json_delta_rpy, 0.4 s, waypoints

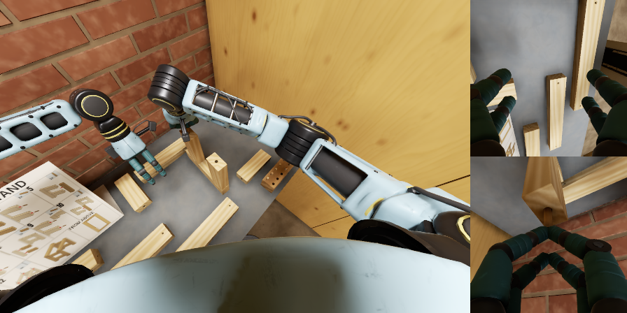R 520 109 1045, 47 11 -88, -18 98 3, 0, tips 18 -6 130, 19 5 129, -19 5 131, -19 -5 131. L 379 221 993, -29 -21 -93, -74 -57 36, 84, tips 19 50 131, 19 -50 131, -19 -49 131, -19 50 131. Base. Camera 120 -7 1450, 51 -7 -86, -13 -99 0

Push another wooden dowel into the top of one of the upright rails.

{"right": {"position": {"x": -0.2, "y": -1.0, "z": -22.7}, "rotation": {"roll": -0.2, "pitch": 0.2, "yaw": 0.0}, "thumb": {"thumb_x": 0.1, "thumb_y": 19.4, "thumb_z": -10.6}, "index": {"index_x": 0.0, "index_y": -27.6, "index_z": -17.7}, "middle": {"middle_x": 0.0, "middle_y": -29.3, "middle_z": -19.7}, "ring": {"ring_x": 0.0, "ring_y": 28.5, "ring_z": -19.8}}, "left": {"position": {"x": 0.5, "y": -0.1, "z": -0.2}, "rotation": {"roll": 0.1, "pitch": 0.0, "yaw": 0.0}, "thumb": {"thumb_x": 0.0, "thumb_y": 0.2, "thumb_z": 0.0}, "index": {"index_x": 0.0, "index_y": -0.1, "index_z": -0.1}, "middle": {"middle_x": 0.0, "middle_y": -0.1, "middle_z": -0.1}, "ring": {"ring_x": 0.0, "ring_y": -0.2, "ring_z": -0.1}}, "base": {"forward": -0.1, "left": -0.1, "turn_left": 0.0}}
